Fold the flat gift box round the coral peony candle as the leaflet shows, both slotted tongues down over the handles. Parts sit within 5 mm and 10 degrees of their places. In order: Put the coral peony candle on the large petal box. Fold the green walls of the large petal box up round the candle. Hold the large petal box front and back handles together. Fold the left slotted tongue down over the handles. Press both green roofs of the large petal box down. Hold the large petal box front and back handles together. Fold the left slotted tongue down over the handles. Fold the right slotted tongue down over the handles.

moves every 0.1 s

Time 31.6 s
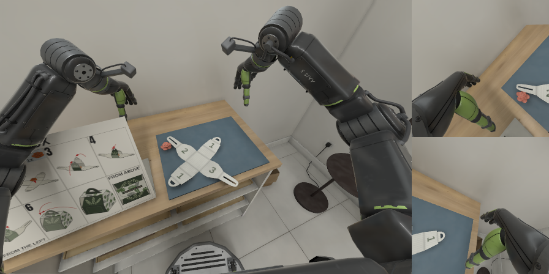C545 R537563365501600499489501599096t515488623i521606624m504606625r487607622l472604602e599553309 L439574353499600500510500401096t515512623i521394624m504394625r487393622l472396602e396565282

R500499499 L500499499
R500496499 L500496499
R500489499e499491500 L500489499e501491501
R500481499e500482500 L501480499e501482501
R500474499e499477500 L501474499e501476501
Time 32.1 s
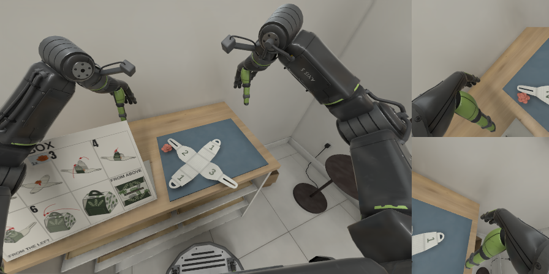C545 R537562365501600499489501599096t515488623i521606624m504606625r487607622l472604602e598553309 L439573353500600500510500401096t515512623i521394624m504394625r487393622l472396602e396566282

R501474498e499477501 L501474498e501476501
R501475498e499477500 L500475498e501477501
R501480499e500479500 L500480499e500480500
R500488499e501486500 L500488499e500486499
hold
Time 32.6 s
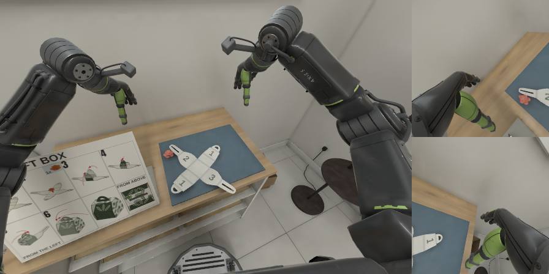C545 R537563364501600499489501599096t515488623i521606624m504606625r487607622l472604602e599553309 L439574353499600500510500401096t515512623i521394624m504394625r487393622l472396602e396566282

hold
hold
hold
hold
B500497501
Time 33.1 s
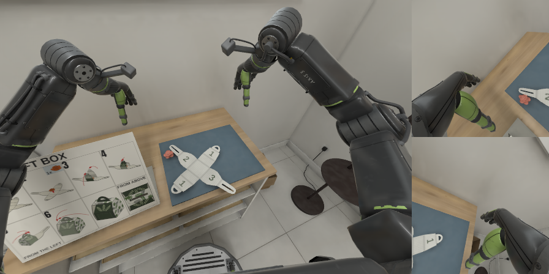C545 R537563364501600499489501599096t515488623i521606624m504606625r487607622l472604602e599553309 L439574353499600500510500401096t515512623i521394624m504394625r487393622l472396602e396565282

B501490503
B502479507
B503467510
B504457513
B504450515
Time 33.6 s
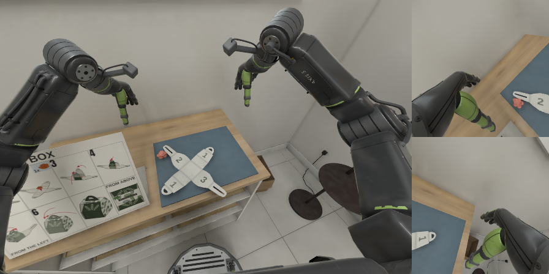C545 R538563365501600499489501599096t515488623i521606624m504606625r487607622l472604602e598553307 L440574353500600500510500400096t515512623i521394624m504394625r487393622l472396602e395565283

B505445516
B506442517
B506442518
B505443518
B505446517
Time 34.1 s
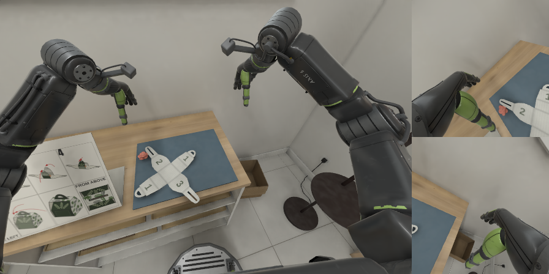C545 R537563364501600499489501599096t515488623i521606624m504606625r487607622l472604602e596553307 L438574353499600500510500401096t515512623i521394624m504394625r487393622l472396602e393565282

B504452515
B504460512
B503469509
B502480506
B500491503
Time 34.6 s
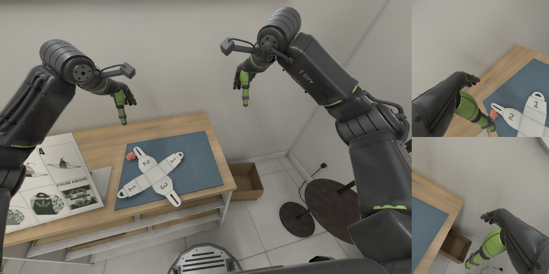C545 R536564364500600499489501599096t515488623i521606624m504606625r487607622l472604602e596553308 L438574353499600500510500401096t515512623i521394624m504394625r487393622l472396602e393565281

hold
hold
hold
hold
hold
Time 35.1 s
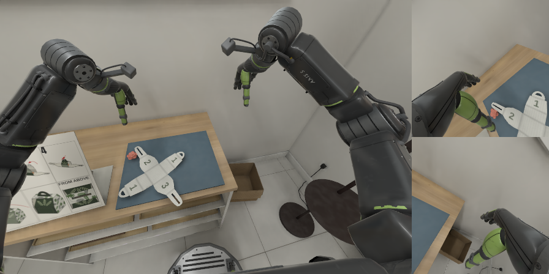C545 R537563364501600499489501599096t515488623i521606624m504606625r487607622l472604602e599553309 L439574353500600500510500401096t515512623i521394624m504394625r487393622l472396602e396565282

hold
hold
hold
hold
Lr500501500
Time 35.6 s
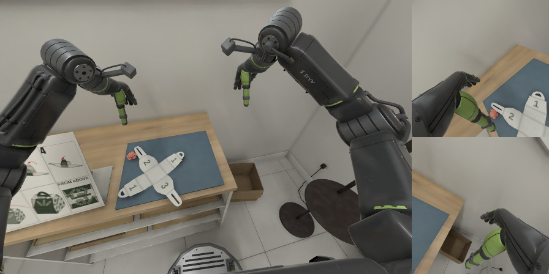C545 R537563364501600499489501599096t515488623i521606624m504606625r487607622l472604602e599553309 L439574353499600500510500401096t515512623i521394624m504394625r487393622l472396602e396565282

Li501500500m501500500r500518501l500505503
Li502500500r501547490l503533506
Li502500500m502500500r502563461l507560489
Lr502545450l507558460
Lr501518457l502530454
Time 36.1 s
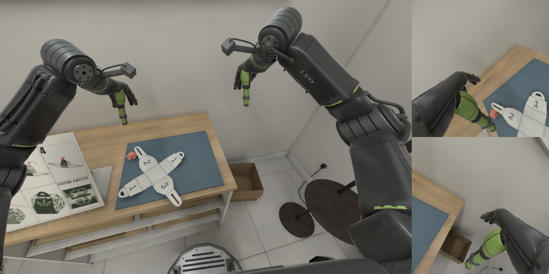C545 R537563364501600499489501599096t515488623i521606624m504606625r487607622l472604602e599553309 L439574353499600500510500401096t515512623i523394624m506394625r489460579l478462580e396565282

Ll501506472
Lr501500494l500497490
Lr501500498l500499497
Ri499500500m500495500r500499500 Ll500499497
Ri497500500m500471496r500482501l500495503 Ll501501498
Ri495500500m501446477r501452490l503467506
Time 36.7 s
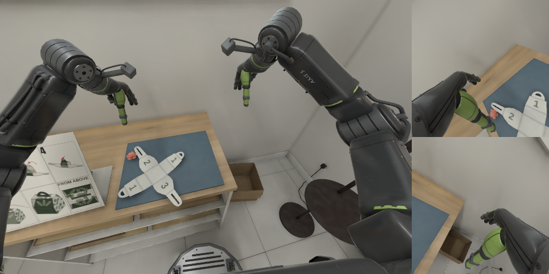C545 R537563364501600499489501599096t515488623i520606624m504597625r487602622l472603603e599553309 L439574353499600500510500401096t515512623i523394624m506394625r490460567l478461560e396565282

Ri495500500m502447460r502438461l507440489
Rm502469455r502456449l507442460
Rm501490471r501482461l502470454
Rr501498480l500494469
Rl501502489
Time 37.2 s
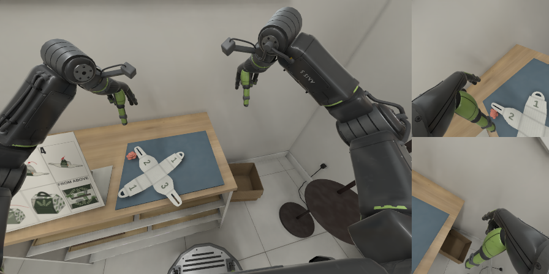C545 R537563364501600499489501599072t515488623i515605624m506544575r490540571l478538563e599553309 L439574353499600500510500401096t515512623i523394624m506394625r490460567l479461560e396565282

Rr500500495l500501497
Rr500500498l501500498
hold
hold
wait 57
R499500498500500501500
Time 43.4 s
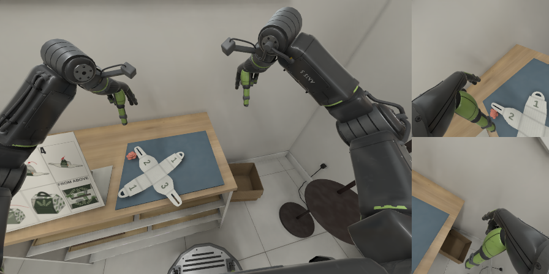C545 R537563364501600499489501599072t515488623i515605624m506544575r490540566l479539559e599553309 L439574353499600500510500401096t515512623i523394624m506394625r490460567l479461560e396565282

R496502498498500503500
R492504497497500506500
R488505495495500509500e500502500
R484506494494501512500e502500499
R481506493492502515500e500502500
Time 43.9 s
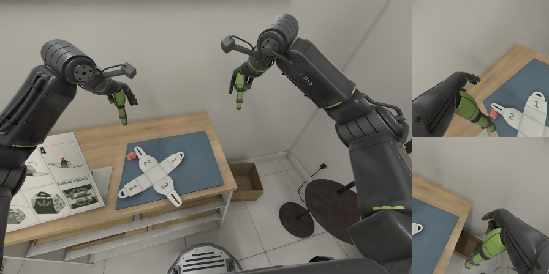C545 R530567362485598491489507599072t515488623i515605624m506544575r490540566l479539559e599554308 L439574353499600500510500401096t515512623i523394624m506394625r490460567l479461560e396565282

R478507490489502517500e498507501
R474506489487502520500e499509500
R471505487485504522500e499508500
R470502486482506524500e501506499
R470500486478507526500e502509498
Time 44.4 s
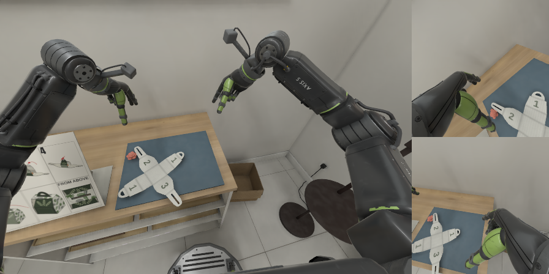C545 R513569355447578467489532594072t515488623i515605624m506544575r490540566l479539559e599557308 L439574353499600500510500401096t515512623i523394624m506394625r490460567l479461560e396565282

R471493486476509528500e500511499
R472487488472510530500e501512498
R475484491468512531500e501512498
R478479496464514531500e500513498
R483475502460515531500e500512498
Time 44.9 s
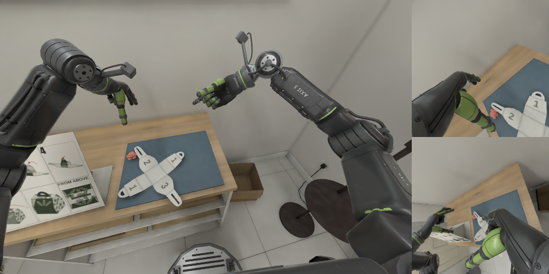C545 R497558350411513456478573565072t515488623i515605624m506544575r490540566l479539559e600563307 L439574353499600500510500401096t515512623i523394624m506394625r490460567l479461560e396565282

R489473509457515532500e501512497
R496474517454516532500e501513497
R503477526450516531500e501514496
R510482534447515531500e500515496
R517489541445515532500e500514496
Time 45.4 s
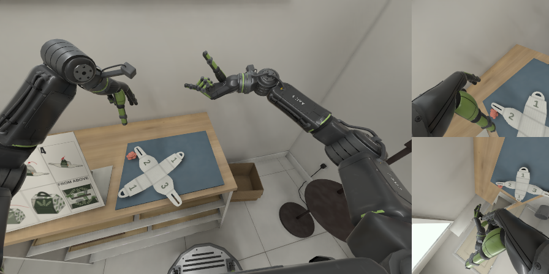C545 R498544366420441510441580498072t515488623i515605624m506544575r490540566l479539559e601570305 L439574353499600500510500401096t515512623i523394624m506394625r490460567l479461560e396565282

R524500546444515532500e501513496
R530511549443514532500e501514495
R533523549442513533500e500515495
R536536548441513534500e500514495
R537547542443513533500e500513495
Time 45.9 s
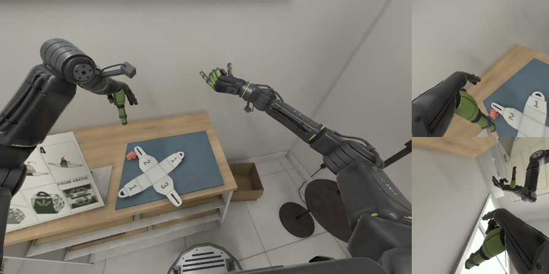C545 R516556396467465588406505466072t515488623i515605624m506544575r490540566l479539559e602576302 L439574353499600500510500401096t515512623i523394624m506394625r490460567l479461560e396565282

R536556534444513533500e500513494
R534564526445514534500e500513494
R532569517446514535500
R529572508448515534500
R525569500451516532500
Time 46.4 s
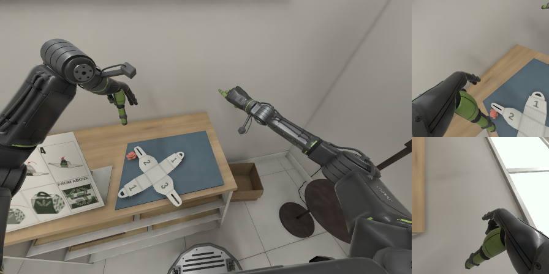C545 R534597408487550585425439524072t515488623i515605624m506544575r490540566l479539559e603583299 L439574353499600500510500401096t515512623i523394624m506394625r490460567l479461560e396565282

R520562494454516530500
R515548492458516527500
R510532493462516524500
R504518494466515522500
R500510493469513520500
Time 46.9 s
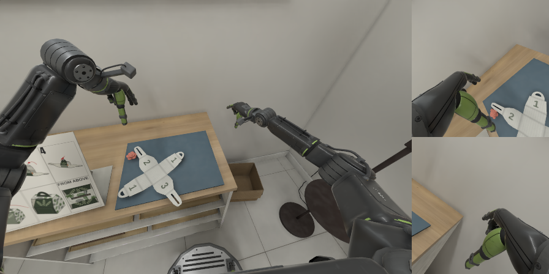C545 R540619403470588537469455584072t515488623i515605624m506544575r490540566l479539559e601585299 L438574353499600500510500401096t515512623i523394624m506394625r490460567l479461560e396565282

R496505490471510518500
R494502488474508516500
R492500487477507514500e494493507
R492498487479506513500e495493507
R492496488482504511500
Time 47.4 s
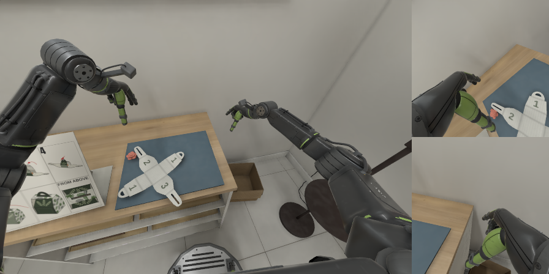C545 R535620395448585501490492599072t515488623i515605624m506544575r490540566l479539559e599582302 L439574353499600500510500401096t515512623i523394624m506394625r490460567l479461560e396565282

R492496488485502509500
R494495490488502507500
R495495492491502506500
R496496495494501504500
R498498497497500502500
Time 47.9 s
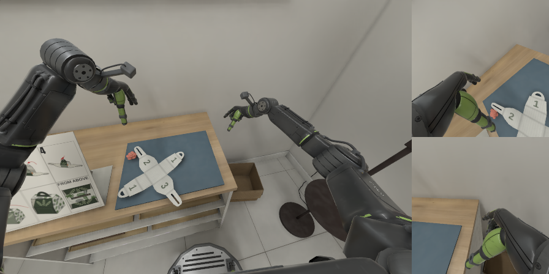C545 R532618391439578488493509599072t515488623i515605624m506544575r490540566l479539559e597581303 L439574353499600500510500401096t515512623i523394624m506394625r490460567l479461560e396565282

hold
R500499498
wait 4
R501498498
hold
R500498498
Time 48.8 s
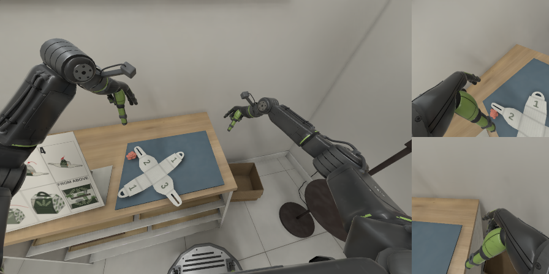C545 R532618391439578488492509599072t515488623i515605624m506544575r490540566l479539559e597581303 L439574353499600500510500401096t515512623i523394624m506394625r490460567l479461560e396565282

hold
hold
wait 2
Rt500504501i500492501 L487518500500493500500t500496501i501506501m500505500
Ri500491502 L473536501501486500500t500488501i501515501m500512500
Rt500504501 L468544501501484500500t500489501i500514501m500512500
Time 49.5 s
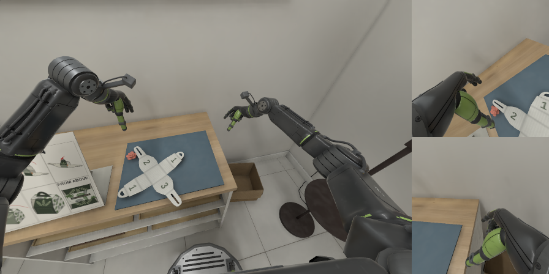C545 R532618391439578488492509599064t515491624i515598625m506544575r490540566l479539559e597581303 L431584353500600500523500403086t515504624i524406626m506402625r490460567l479461560e393569278

Rt500506501i500495501m500500499 L471541500501485500500t500487500i500511500m500512500
Rt500517503i500484502m500500497r500500498l500501499 L475540500501487500500t500493500i500504500m500510500
Rt500506501i500495501m500500499r500500499l500501500 L478538501501488501500t500494500i500504500m500505500
Rt500516501i501485500m500500498r500500498l500501498 L481537500501490501500i500501500m501500500
Rt500497499i500504499m500500501r500500501l500500501 L483535500501491501500t500488500i500505500m500504500r500500498l500499499
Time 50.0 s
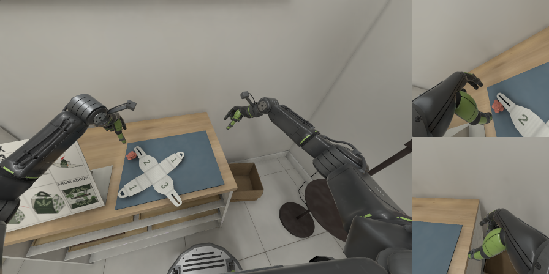C545 R532618391439578488492509599042t515506626i516583627m506544573r490540564l478540558e597581303 L419605354499600502544502410067t515494624i524413626m507412625r490460566l479461560e390578269

Rt500509500i500493500m500500499r500500499l500500499 L486534500501493500500t500499500i500500499m500501500r500500499e499510492
Rt500490498i500514499m500500502r500500502l500500501 L489534500500494500500t500488500i500506500m500508500r500500498l500500499e500509493
Ri500511499r500500501l501500501 L493532499500496500500t500504500i500499500m500499500r500500501l500500501
L496531499501498500500m500499500
L499530499
